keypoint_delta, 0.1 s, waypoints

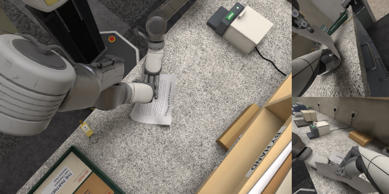R -19 821 240, -7 89 45, 97 17 -19, 0, tips 18 45 135, 18 57 136, 7 49 68, -11 47 60. L 31 976 323, 18 97 -14, 23 9 97, 37, tips 31 -108 96, 29 -156 102, 4 -166 110, -19 -156 106. Camera 953, -1 97 23, 100 1 0

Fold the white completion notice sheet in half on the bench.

R498500501501501499501501499t501513496i502485495m500499502r500499500 L500501499499499497500501506t500502502i500501502m500501501r500500500
